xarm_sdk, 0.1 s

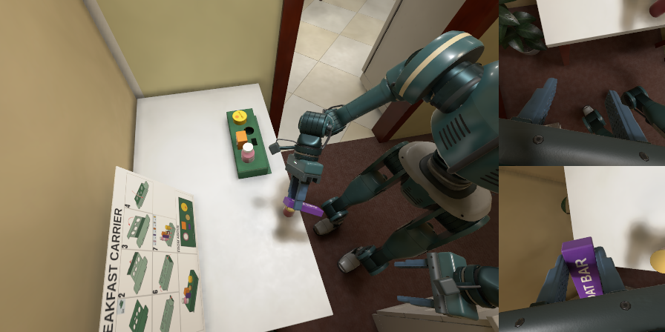R 484 -135 210, 51 55 -66, -12 -71 -69, 33. L 364 144 198, 31 -28 -91, -65 -76 1, 62. Base. Camera 703 5 791, -25 -44 -86, -88 47 1
right.set_servo_cartesian([483.6, -134.8, 210.4, -133.5, -17.1, -27.0])
right.set_gripper_position(255)
left.set_servo_cartesian([364.3, 144.2, 197.8, 179.2, -24.5, -40.2])
left.set_gripper_position(477)
base.move(0.0, 0.0, 0.0)

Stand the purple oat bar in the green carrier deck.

right.set_servo_cartesian([474.9, -186.6, 214.3, -131.7, -25.7, -31.5])
right.set_gripper_position(185)
left.set_servo_cartesian([364.6, 144.1, 198.0, 179.2, -24.4, -40.2])
base.move(0.1, -0.1, 0.0)
